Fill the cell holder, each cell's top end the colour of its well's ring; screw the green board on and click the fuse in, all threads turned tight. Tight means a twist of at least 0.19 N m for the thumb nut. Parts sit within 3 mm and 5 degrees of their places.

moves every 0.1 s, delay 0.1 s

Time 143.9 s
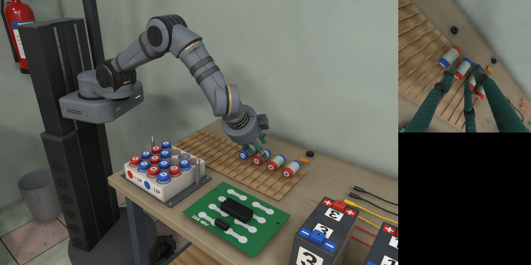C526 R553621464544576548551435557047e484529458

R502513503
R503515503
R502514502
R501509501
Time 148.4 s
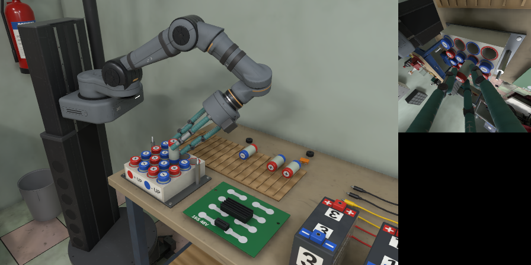C526 R489608449426567493567575503037e497531475

R500507500500500499500
R500508500500500497500
R500509500501500492500
R500508500502500487500e477479495
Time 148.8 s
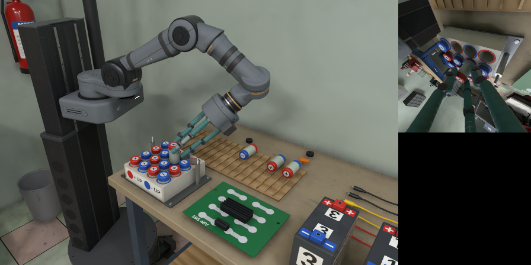C526 R489612449428569493569572503037e495529475

R501507499502500480500
R502507500502500474500
R503506500503500470500
R503506500503500469500
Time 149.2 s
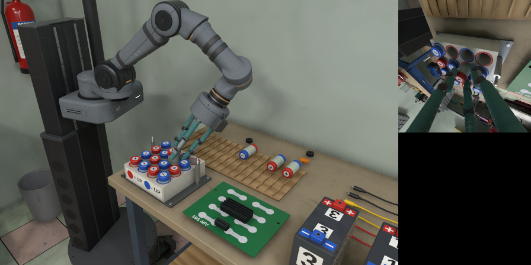C526 R488615449452588495587548505038e477515473

R502506500503501471500
R501505500503501475500
R502504500502500481500
R502503499501500487500
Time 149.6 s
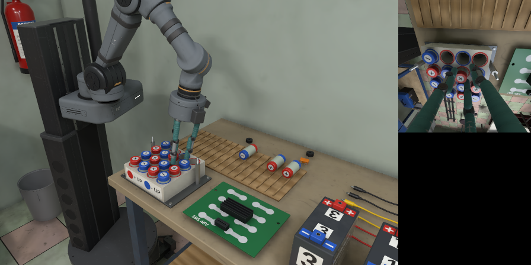C526 R488618448490599498599510506038e457504472

R502502499501500494500
hold
hold
hold
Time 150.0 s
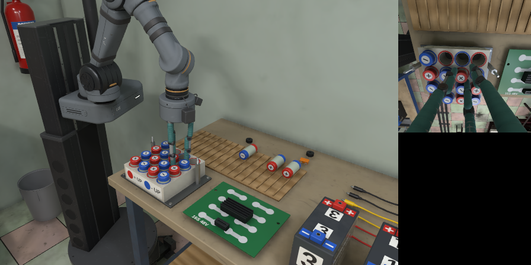C526 R488618448497600499600503506038e454504472

R502500500
hold
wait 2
R502500500500498499510
R502500500500496499509
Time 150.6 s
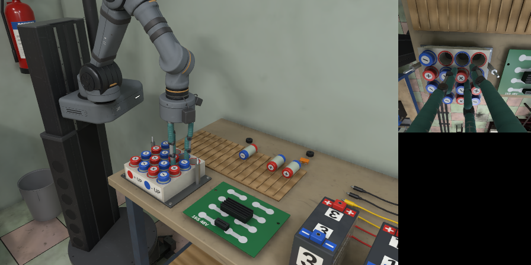C526 R488618448498600499600502507040e454504472

hold
R500499500
R500495500
R501489500
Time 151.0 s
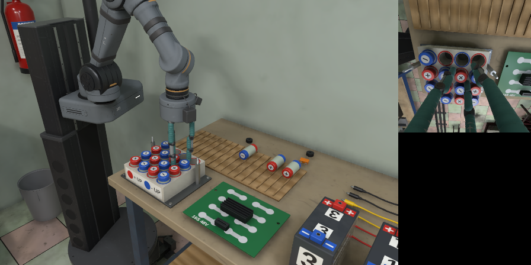C526 R489617448498600499600502509047e453503472

R505477500501499499500
R510468501503497498500
R523472502505493496500
R537483503507489493500
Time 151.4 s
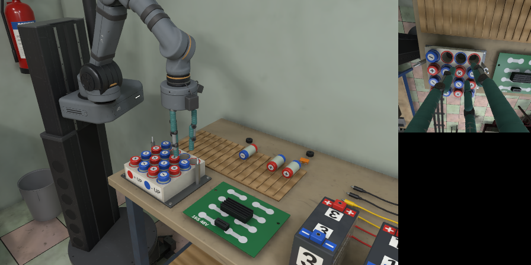C526 R494606449502600503599498514047e450501474

R549492504509486490500
R556497505510484488500
R557499505510484487500
R557500505510484485500
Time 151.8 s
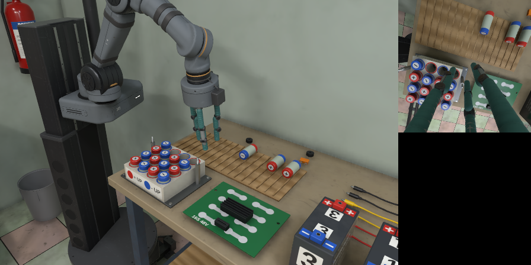C526 R516604451515597519591479535047e460508467

R558501505509484484500
R558503504508485483500
R558510505507486482500
R557517504507486482500
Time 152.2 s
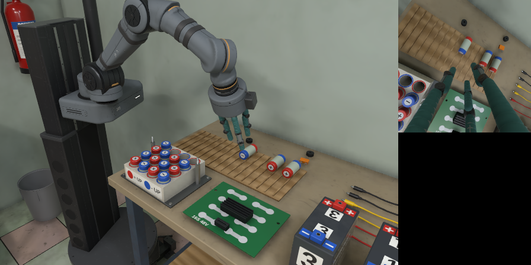C526 R541605453530588536574455550047e473521459

R553524504506488483500
R547528504505490484500
R534527503503493487500
R521523501501496491500
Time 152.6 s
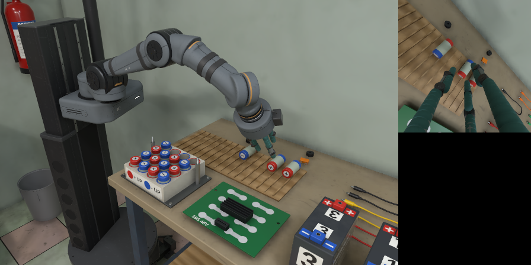C526 R560616455540578548553437557047e485541453

R510515499
R503508499
hold
hold
